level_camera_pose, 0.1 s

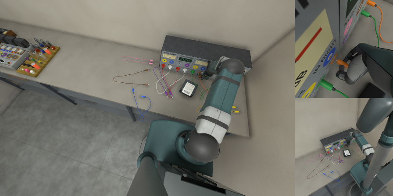R 482 866 614, -43 77 48, 80 57 -20, 5, tips 21 33 106, 18 61 108, 7 45 63. Base. Camera 1756, 0 91 41, 100 0 0
R620716403457577548580557480005t500500500i500500500m500500500 B500500500

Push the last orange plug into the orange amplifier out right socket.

R620716401459575552577559475007t500499500i500501500
